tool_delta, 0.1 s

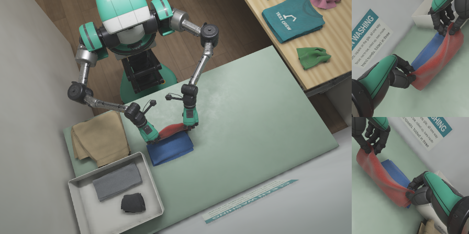R -133 1089 220, 3 100 -4, 64 -5 -77, 1, tips 18 43 122, 21 60 126, 4 58 125, -13 53 122, -27 54 109. L 35 1092 286, 0 100 -5, -5 5 100, 0, tips 20 -42 123, 24 -58 126, 4 -56 126, -13 -50 122, -28 -52 109. Base. Camera 1206, -2 96 29, 100 2 0

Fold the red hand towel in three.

R500501497500500500499t502527486i499479492m501491495r500501500l500501500 L500499497500500500499t500470484i496520491m500511495r500499500l500500500 B500500500
